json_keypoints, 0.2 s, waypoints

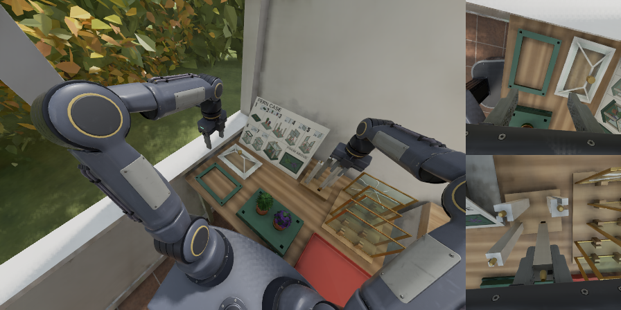R 558 -168 201, 0 0 -100, -24 -97 0, 19. L 402 318 285, 0 0 -100, 99 -12 0, 68. Base. Camera 40 37 740, 56 30 -77, 48 -88 0
{"right": {"points": [558.5, -168.4, 320.6, 563.0, -149.2, 200.6, 553.7, -187.4, 200.6]}, "left": {"points": [401.9, 318.3, 405.1, 446.3, 312.9, 285.2, 358.4, 323.3, 284.9]}, "base": [0.0, 0.0, 0.000]}

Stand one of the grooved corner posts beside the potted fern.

{"right": {"points": [555.2, -164.1, 324.8, 557.6, -154.8, 204.8, 553.1, -174.3, 204.9]}, "left": {"points": [402.1, 317.4, 405.5, 445.6, 312.8, 285.3, 357.6, 322.1, 285.7]}, "base": [0.0, 0.4, 0.001]}
